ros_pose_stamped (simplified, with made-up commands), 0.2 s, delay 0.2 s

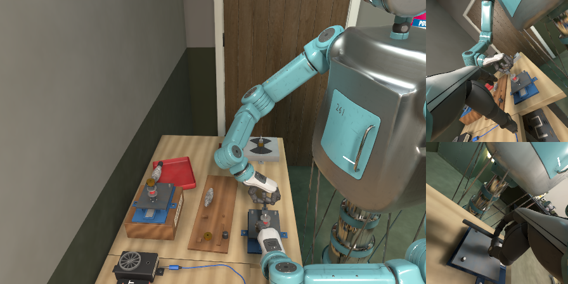R 319 -60 91, -6 5 -100, -86 50 8, 0, tips 18 35 106, 21 53 108, 6 45 63. L 403 138 131, -6 -44 -90, 11 89 -44, 96, tips 15 12 123, 24 -105 124, 6 -106 125. Base. Camera 657 649 825, -20 -82 -53, -97 25 -3
right_pose: {position: {x: 0.3190, y: -0.0600, z: 0.0909}, orientation: {x: 0.499, y: -0.866, z: -0.035, w: 0.014}}
right_gripper: {position: 0.0000}
right_thumb: {thumb_x: 0.0182, thumb_y: 0.0348, thumb_z: 0.1064}
right_index: {index_x: 0.0210, index_y: 0.0527, index_z: 0.1079}
right_middle: {middle_x: 0.0064, middle_y: 0.0446, middle_z: 0.0629}
left_pose: {position: {x: 0.4029, y: 0.1384, z: 0.1306}, orientation: {x: -0.062, y: -0.972, z: 0.227, w: 0.016}}
left_gripper: {position: 0.0960}
left_thumb: {thumb_x: 0.0151, thumb_y: 0.0120, thumb_z: 0.1231}
left_index: {index_x: 0.0240, index_y: -0.1054, index_z: 0.1243}
left_middle: {middle_x: 0.0062, middle_y: -0.1061, middle_z: 0.1253}
base: {forward: 0.0000, left: 0.0000, turn_left: 0.000}

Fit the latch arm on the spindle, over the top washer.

right_pose: {position: {x: 0.3190, y: -0.0599, z: 0.0769}, orientation: {x: 0.499, y: -0.866, z: -0.035, w: 0.014}}
right_thumb: {thumb_x: 0.0188, thumb_y: 0.0401, thumb_z: 0.1041}
right_index: {index_x: 0.0208, index_y: 0.0461, index_z: 0.1035}
right_middle: {middle_x: 0.0064, middle_y: 0.0441, middle_z: 0.0632}
left_pose: {position: {x: 0.4030, y: 0.1384, z: 0.1306}, orientation: {x: -0.062, y: -0.972, z: 0.227, w: 0.016}}
left_thumb: {thumb_x: 0.0151, thumb_y: 0.0119, thumb_z: 0.1231}
left_index: {index_x: 0.0232, index_y: -0.1056, index_z: 0.1243}
